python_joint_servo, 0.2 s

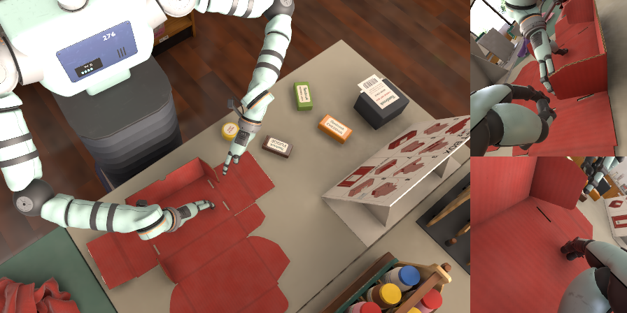R joints 50 25 -52 77 94 -68 -28, 470 2 -3, 1 3 -100, 3 100 3, 81, tips 13 -31 88, 17 110 90, 4 111 91. L joints 31 70 -48 119 80 -40 2, 411 199 63, 7 -12 -99, -55 82 -14, 0, tips 27 -66 80, 24 -92 102, 4 -33 54. Torso joints 255. Base. Camera 830 -90 1123, -36 25 -90, 55 84 1
right.servo_j([0.875, 0.434, -0.907, 1.347, 1.641, -1.184, -0.480])
right.gripper.move(0.081)
right.move_thumb(0.013, -0.031, 0.088)
right.move_index(0.017, 0.110, 0.090)
right.move_middle(0.004, 0.111, 0.091)
left.servo_j([0.539, 1.228, -0.829, 2.069, 1.393, -0.689, 0.037])
left.gripper.move(0.000)
left.move_thumb(0.027, -0.066, 0.080)
left.move_index(0.024, -0.092, 0.102)
left.move_middle(0.004, -0.033, 0.054)
torso.move(0.255)
base.move(0.000, 0.000, 0.000)

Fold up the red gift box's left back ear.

right.servo_j([0.867, 0.427, -0.912, 1.314, 1.641, -1.185, -0.503])
right.move_thumb(0.013, -0.026, 0.092)
right.move_middle(0.003, 0.089, 0.101)
left.servo_j([0.533, 1.187, -0.793, 2.029, 1.253, -0.731, 0.251])
left.move_thumb(0.027, -0.066, 0.079)
left.move_index(0.025, -0.093, 0.102)
